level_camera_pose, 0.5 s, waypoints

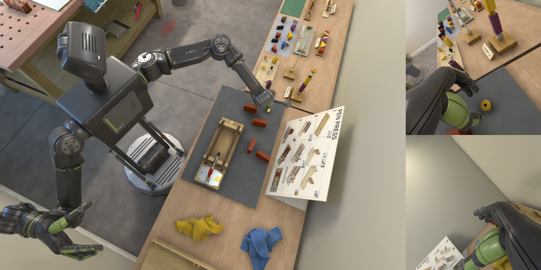R -312 607 0, 91 9 40, 40 -5 -91, 96, tips 15 -12 123, 21 106 124, 4 106 125, -13 107 122, -28 104 102. L 331 964 591, 13 99 -4, -39 1 -92, 34, tips 15 -22 124, 24 -72 125, 6 -71 125, -10 -41 66, -21 -39 60. Base. Camera 1030, -2 92 40, 100 2 0
R422652250591509540540495409096t500500500i500500500m500500500r500500500l500500500 L583741398513599496461501408034t500500500i500500500m500500500r500500500l500500500 B500500500

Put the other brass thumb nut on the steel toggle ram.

L584751397513599496461501408034
